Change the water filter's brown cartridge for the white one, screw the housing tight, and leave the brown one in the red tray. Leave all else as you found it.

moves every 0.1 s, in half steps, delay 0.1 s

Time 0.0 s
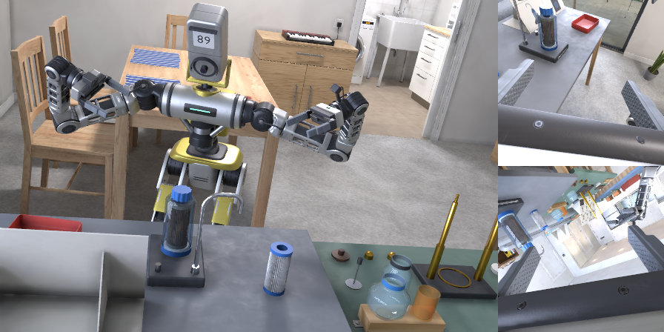C524 R419631633592533477535465587110e361671689 L555625616417534456457510590110e607662686

hold
R500496500 L500496500
R500490500e500490500 L500488500e500488500
R500480500e501478502 L500478500e500478500
R500468500e501468502 L500468500e500468500
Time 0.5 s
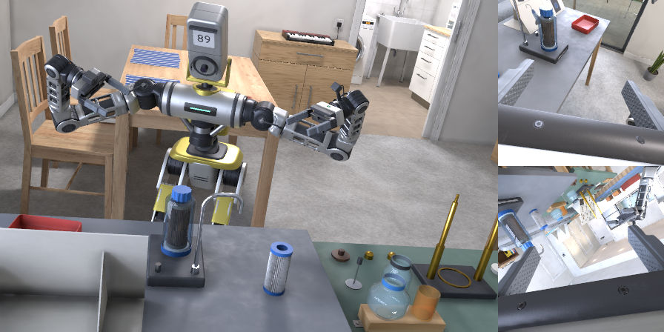C524 R419629633592533477535465587110e361670689 L555623615417534456457510590110e607661686

R500458500e500460500 L500460500e500460500
R500450500e498452496 L500452500e502452499
R500452500e500456496 L500452500e502454499
R500456500e501458497 L500454500e502456499
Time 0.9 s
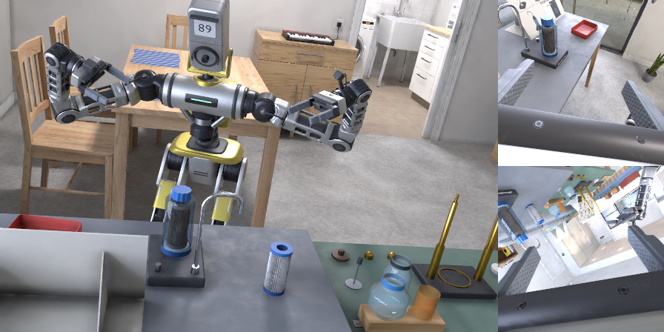C524 R419620633592533477535465587110e361661688 L555614616417534456457510590110e607652686

R500458500e500458500 L500458500e500458500
R500458500e500458500 L500460500e500460500
R500462500e501462502 L500462500e500462500
R500462500e501462502 L500460500e500460500
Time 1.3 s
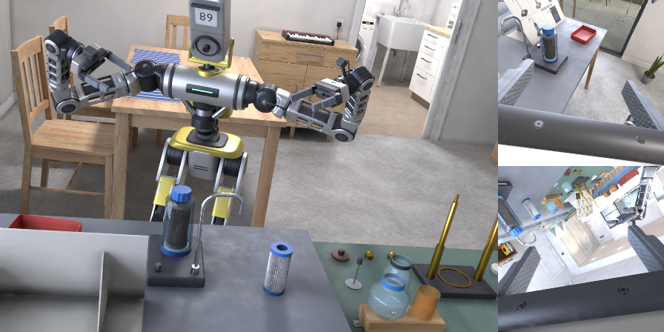C524 R419610633592533477535465587110e361651688 L555604616417534456457510590110e607642686

R500460500e500458500 L500458500e500458500
R500458500e500458500 L500458500e500458500
R500458500e500458500 L500458500e500458500
R500458500e500458500 L500458500e500458500
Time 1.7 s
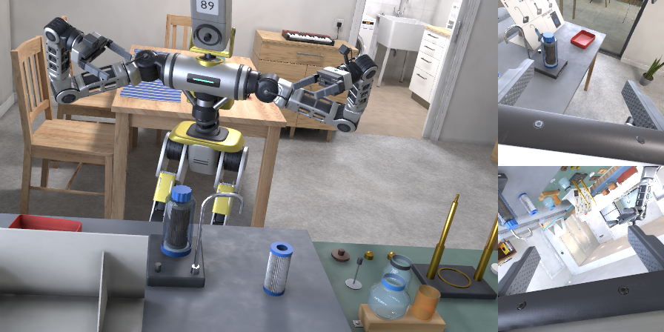C524 R419601633592533477535465587110e361642688 L555595616417534456457510590110e607633686

R500458500e500458500 L500460500e500460500
R500458500e500458500 L500460500e500460500
R500458500e500458500 L500458500e500458500
R500460500e501460502 L500460500e500460500
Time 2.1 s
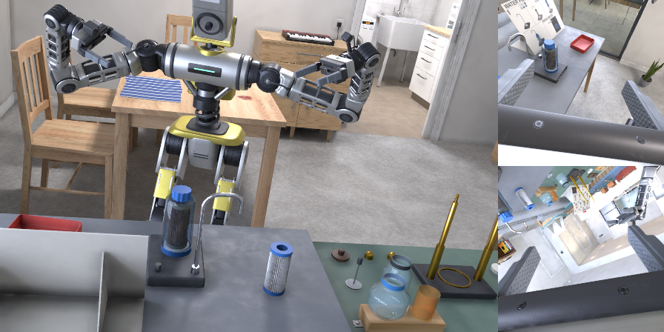C524 R419592633592533477535465587110e361633688 L555586616417534456457510590110e607624686

R500458500e500458500 L500458500e500458500
R500458500e500458500 L500458500e500458500
R500464500e500462504 L500464500e498464501
R500476500e499470507 L500476500e498474501
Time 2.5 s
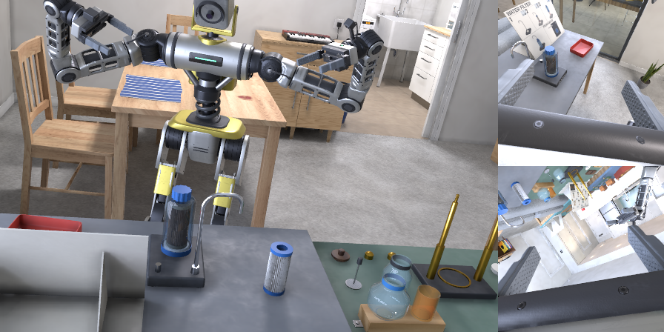C524 R419583633592533477535465587110e361624688 L555577616417534456457510590110e607615686

R500486500e500484504 L500486500
hold
hold
L500500500
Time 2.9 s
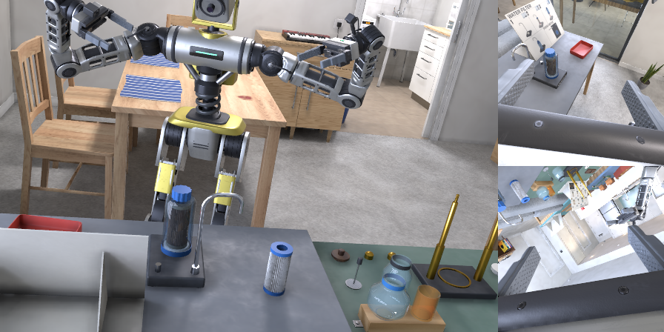C524 R419580633591533477535465587110e361620689 L555574616417534456457510590110e607611686

hold
hold
R500500500 B502500500
B509500500
B520500500
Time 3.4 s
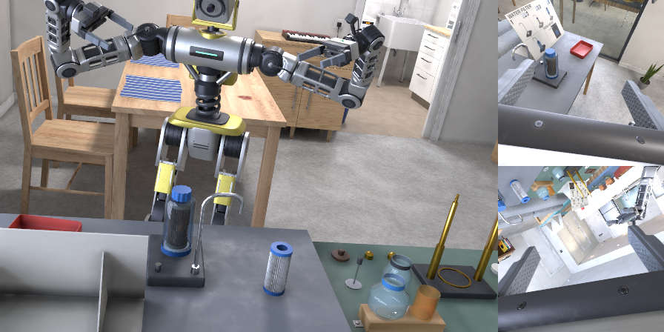C524 R419580633592533477535465587110e361620689 L555574615417534456457510590110e607611686

B532500500
B542500500
B550500500
B557500499
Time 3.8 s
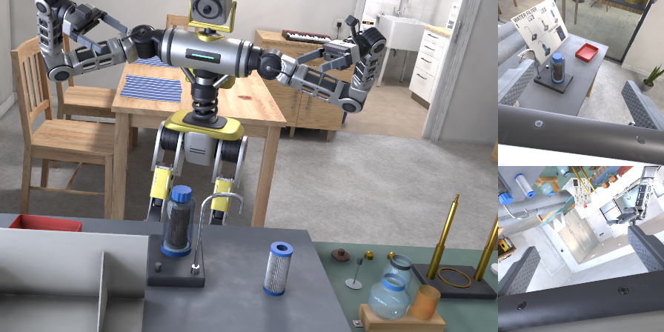C524 R416580618591533477535465587110e359620676 L553574600417534456457510590110e605611673

B562500499
B564500500
B565500500
B564500500
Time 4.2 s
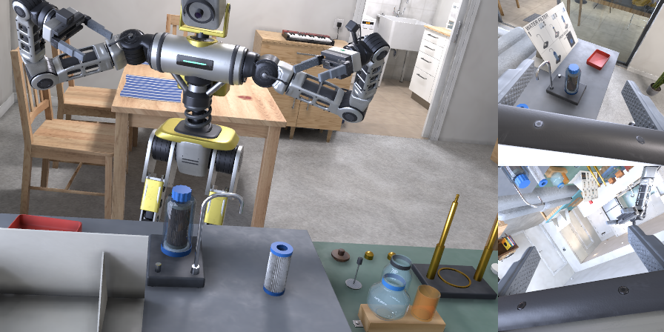C524 R412580591591533477535465587110e355620650 L548574573417534456457510590110e601611646

B561500500
B555500500
B548500499
B540500499
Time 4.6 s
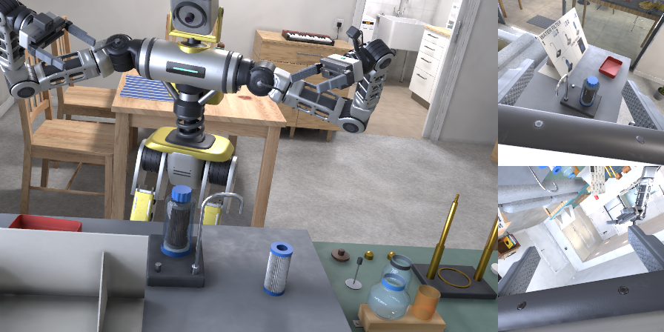C524 R408580565591533477535465587110e351620623 L544575547417534456457510590110e597611620

B531500500
B520500500
B509500500
hold
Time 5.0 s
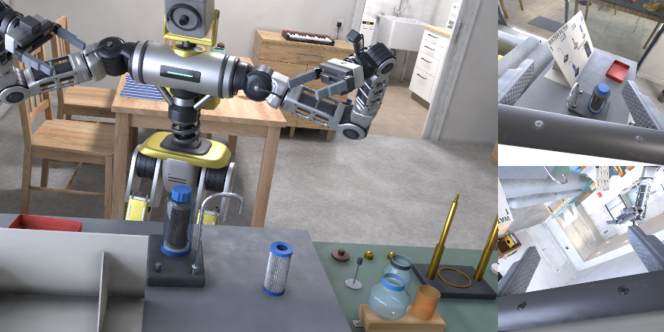C524 R406580553591533477535465587110e348620609 L542575534417534456457510590110e595611605

hold
hold
hold
R518516496515506504500 L505504520506496499500
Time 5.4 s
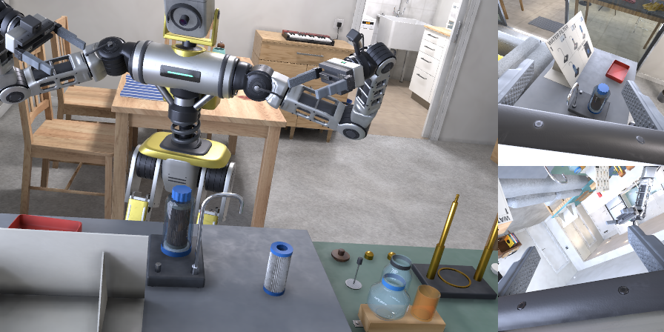C524 R406580553591533477535465587110e348620609 L542574535417534456457510590110e594611605

R536532491532512507494 L512512543514492497494
R554546487547520510500 L519524562527484491500
R567558483560526513495 L521538570539476485491
R574564482563532516500 L516556550546466480500
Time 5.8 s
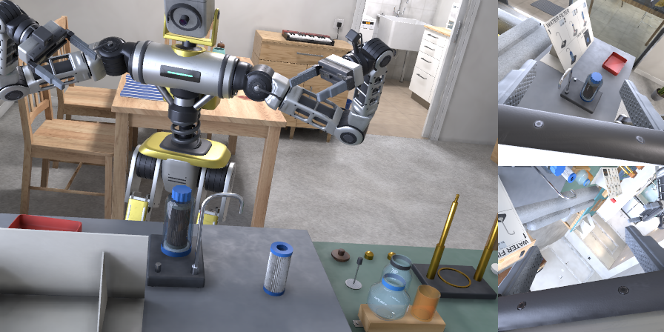C524 R415588551586545478547445569100e348618608 L545578545423544455449499586099e594615606

R574564482562536518496 L509570518549460474496
R574564482561540519500 L497576479547458473500
R574564482557544521496 L488576448540458474497
R575562481553548523500 L484570430531462476500
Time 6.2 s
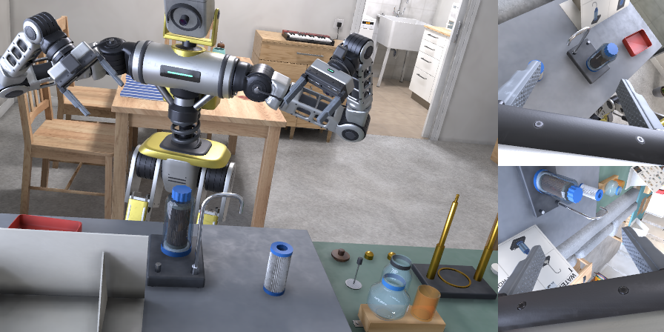C524 R432602547573566482569431523092e351613598 L546593546447572455424484563092e594614608

R576560483552550524496 L480562423525468479500
R574560484548554525500 L478556419520472481500
R572558483544556527496 L479554417515474481496
R573556485540558527500e586480429 L478550415512476483500
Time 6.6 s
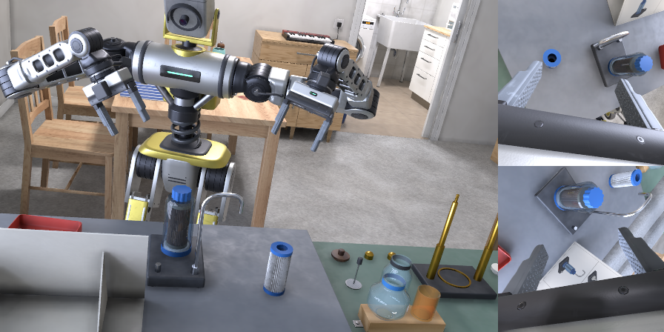C524 R448616544551585487579447469084e363607582 L542607529471587460409488540088e596595604

R574556484536560529496e595484436 L478548413511476486500
R574556484532562529500 L477544416509478487500e451414426
R573552485528564531497 L478540419507480488497e444436423
R571552485522564532500 L482534431505484491500
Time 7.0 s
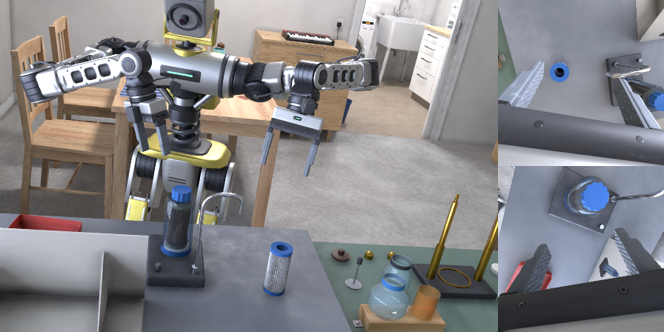C524 R464629540526596493563478425077e384603568 L537617511488593465403496523085e588573591

R569548486518562531500 L485524447503490492500
R559538489512550525500 L491512473500494496500
R543526492507536519500e574474493 L497502490
R522512496503520510500e538472497
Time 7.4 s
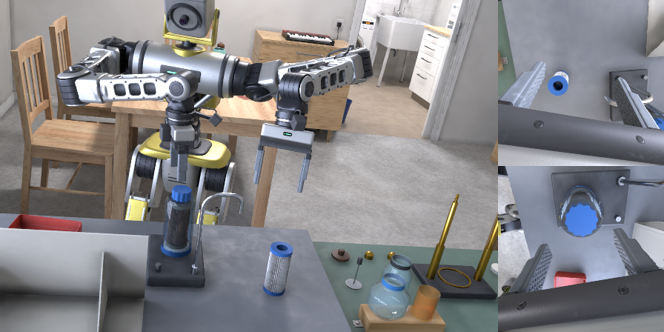C524 R478638537503600500529499404077e409599562 L534622502495594467401500515085e579566579

R506502499499506503497e511488499
hold
R500500500
hold
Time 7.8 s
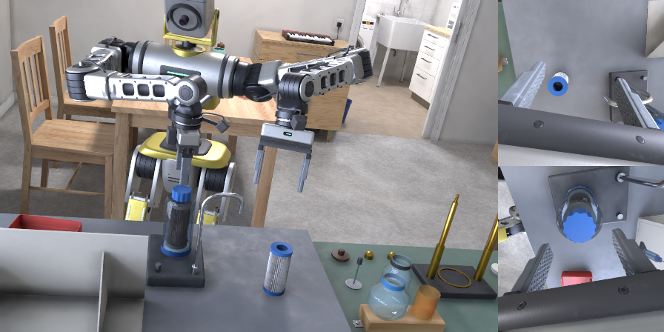C524 R480639537500600500523500403074e413596562 L534622502495594466401500515085e579566580

hold
hold
R501516502500496500496
R501532502500490500490
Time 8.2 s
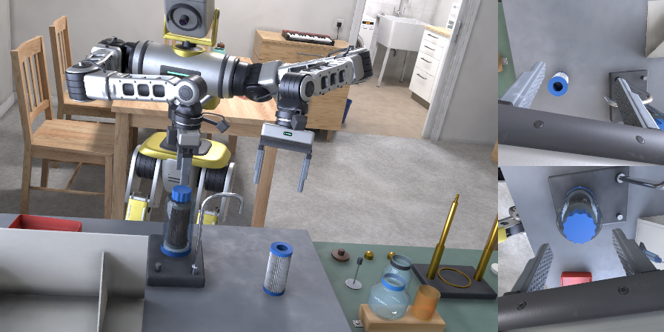C524 R480639537500600500523500403074e413596562 L534622502495594466401500516085e579566580

R503544501502484499500
R503550501500484500496
R503546501500486500500
R501536502500488500500
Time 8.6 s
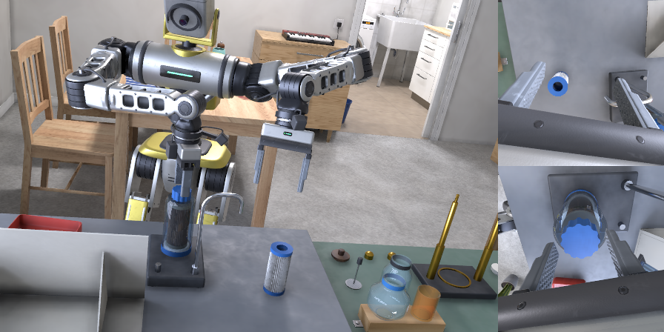C524 R481649537500600500534500406060e413600562 L534622502495594466401500516085e579566580

R501520502500492500500
hold
R500500500
R500500500500500500460
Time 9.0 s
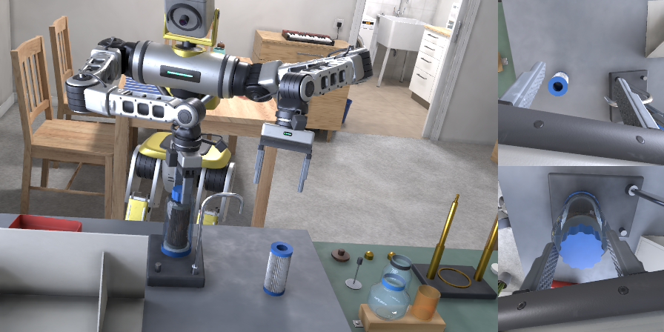C524 R481653538500600500539500408060e413603562 L534622502495594466401500516085e579566580

R500500500500500500460
R500500500500500500460
R500500500500500500490
R500500500500500500490
R500500500500500500490
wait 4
R500500500500454500500
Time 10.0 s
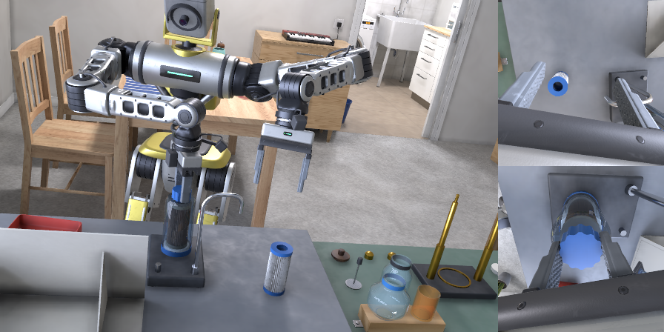C524 R481653537500600500539500408045e413603562 L534622502495594466401500516085e579566580

R500500500500408500500
R500500500500392500500
R500500500500390500500
R500500500500390500500
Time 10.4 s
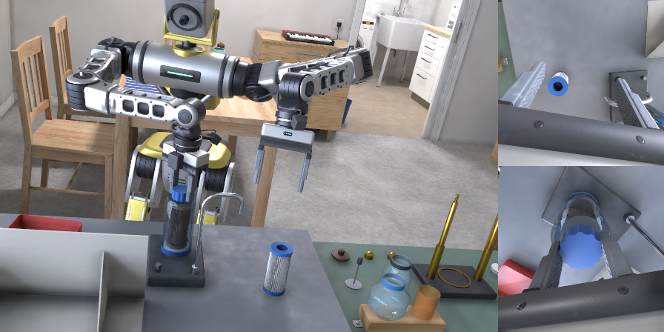C524 R481653537500600500581500441045e413602562 L534622502495594466401500516085e579566580

R500500500502392499500
R500500500502392499500
R500500500502392499500
R500500500502392499500
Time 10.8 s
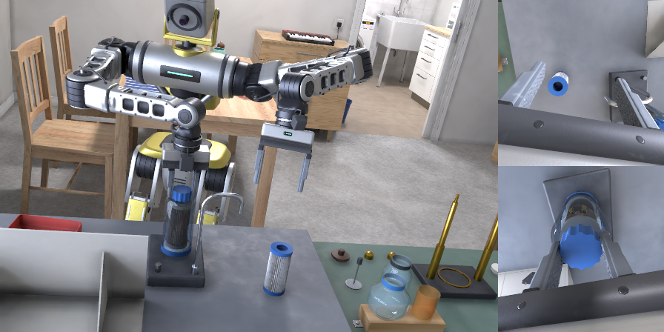C524 R481653537500600500596500529045e413600562 L534622502495594466401500516085e579566580

R500500500502392499500
R500500500500392500500
R500500500500392500500
R500500500500390500500
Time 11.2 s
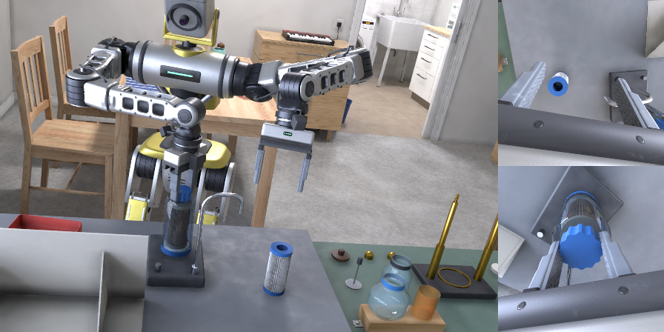C524 R481653537500600500544500590045e413599562 L534622502495594466401500516085e579566580

R500500500500390500500
R500500500500392500500
R500500500500392500500
R500500500500392500500
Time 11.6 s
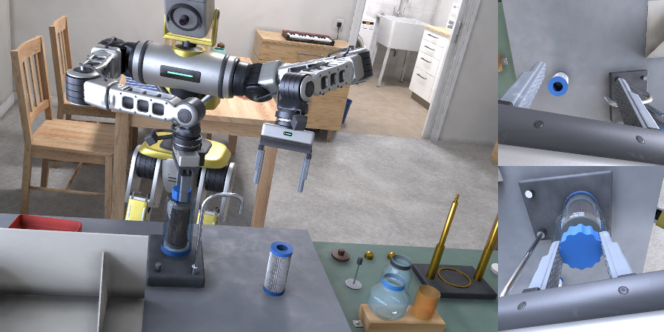C524 R481653537500600500464500593045e413598562 L534622502495594466401500516085e579566580

R500500500500392500500
R500500500500392500500
R500500500500390500500
R500500500500390500500
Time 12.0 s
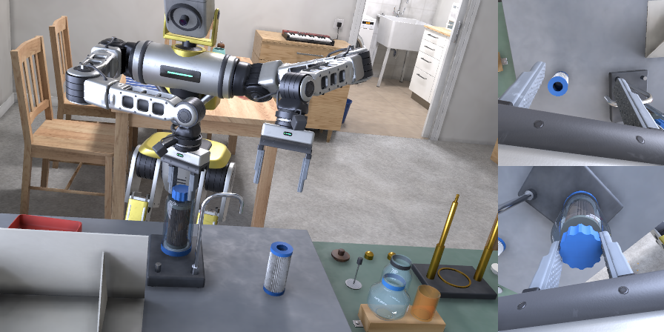C524 R481653537500600500407500537045e413598562 L534622502495594466401500516085e579566580

R500500500500392500500
R500500500500392500500
R500500500500392500500
R500500500500392500500
